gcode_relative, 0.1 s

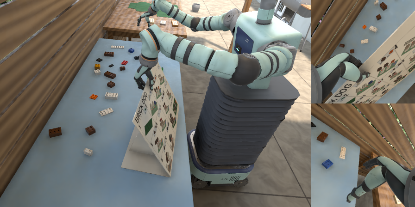R 580 -575 908, 0 0 -100, 84 -54 0, 81, tips 13 -10 103, 18 89 104, 3 90 105. L 587 272 980, -48 11 -87, -85 20 49, 0, tips 13 -35 104, 18 -45 105, 5 -45 105. Base. Camera 653 908 1448, -11 -76 -65, -99 7 9

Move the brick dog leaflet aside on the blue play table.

T2 G91 G1 X-2.2 Y0.4 Z1.7 A-0.3 B-0.6 C0.0 S0.4
